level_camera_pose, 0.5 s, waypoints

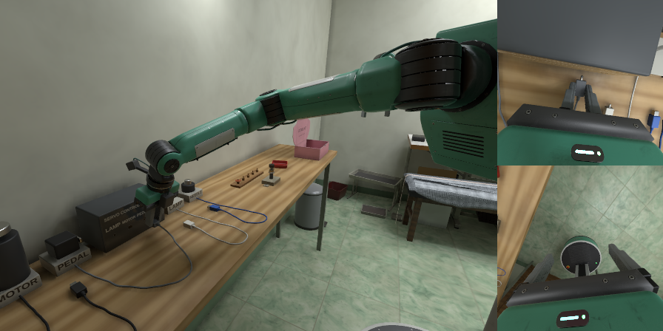R 550 107 1075, 0 100 0, 97 0 25, 110. L -273 365 624, -30 94 17, 49 0 87, 19. Base. Camera 1216, 0 30 95, 100 0 0
R638527519500600500597500525110 L432591406470594517549500587019 B500500500

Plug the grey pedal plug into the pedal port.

L427591408470594517550500587000
